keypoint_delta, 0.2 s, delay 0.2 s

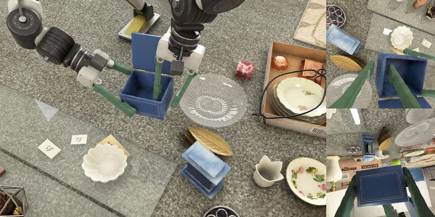R -74 575 477, 84 46 -29, 32 3 95, 105. L 4 542 442, -22 96 -16, -92 -15 36, 32. Camera 810, -1 80 60, 100 1 0

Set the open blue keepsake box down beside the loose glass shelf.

R500500500506500519494498481 L500500501529505487472495510
